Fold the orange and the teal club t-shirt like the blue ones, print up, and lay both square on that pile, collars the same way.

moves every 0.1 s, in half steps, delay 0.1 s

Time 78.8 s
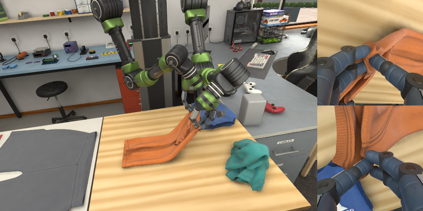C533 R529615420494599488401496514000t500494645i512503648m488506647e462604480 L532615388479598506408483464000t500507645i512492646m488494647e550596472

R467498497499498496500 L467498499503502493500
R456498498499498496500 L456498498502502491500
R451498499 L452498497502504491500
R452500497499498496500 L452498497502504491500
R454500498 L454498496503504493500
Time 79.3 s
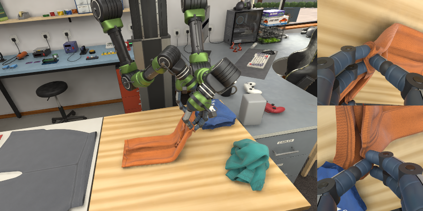C533 R522615419497599488401499512000t500494645i512503648m488506647e458605482 L525615388484598507407488465000t500507645i512492646m488494647e547595470

R458502497499496496500 L458500497503504493500
R463504498 L461504499
R465506498500496498500 L463508498501504496500
R465508498500496498500 L465510498501504496500
R467510497500496498500 L467510497501504496500
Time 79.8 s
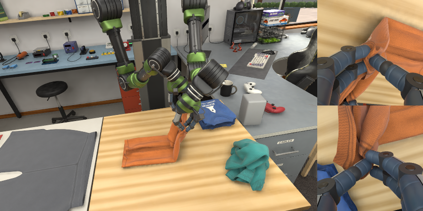C533 R514616418500599487400501510000t500494645i512503648m488506647e453607484 L517616387489599509406492467000t500507645i512492646m488494647e543594468

R467512499501496498500 L467510497501504496500
R469512499500496498500 L469512499501504496500
R471512499500496498500 L471512499
R473514500 L473512500499504496500
R475512500500496498500 L475510500
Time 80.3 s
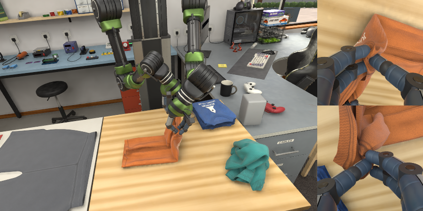C533 R507618417502599487400502507000t500494645i512503648m488506647e449608487 L510619386492599510405495470000t500507645i512492646m488494647e540593467

R484508500 L482506500500502498500
hold
hold
L500500502
hold
hold
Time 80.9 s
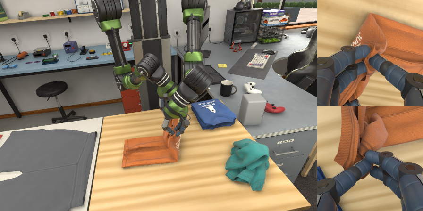C533 R505620417502599487400503505000t500494645i512503648m488506647e447609488 L508620386493599510404496471000t500507645i512492646m488494647e538593467

hold
R492502502 L492502502500502500500
R486506501500498500500 L485506499
R477510499 L477510497501502498500
R473512498500496498500 L472512496501502498500
R470514497 L469514497
R469514497500496498500 L464516496500502498500
